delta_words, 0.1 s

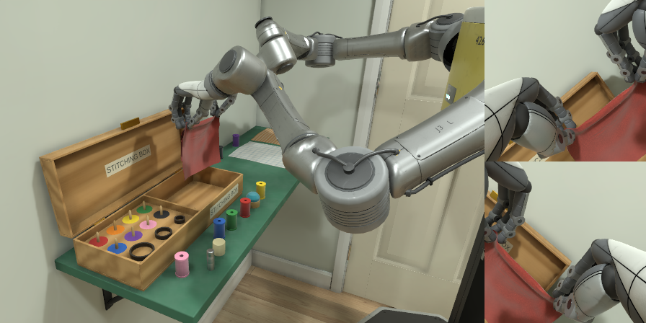R -71 265 988, -33 94 8, -91 -34 21, 0, tips 17 40 134, 24 51 135, 7 52 134, -11 51 132. L -127 265 856, -27 94 22, 75 35 -56, 0, tips 18 -49 132, 25 -62 135, 6 -59 134, -11 -57 131. Base. Camera 498, 1 39 92, 100 -3 0

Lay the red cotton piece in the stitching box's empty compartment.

R left 19 down 4 near 19 tipleft 3 open 1t502517494i498490496m500497499r500500500 L left 19 down 4 near 19 tipaway 2 tipleft 3t500491497i498509497m500502499r500500500
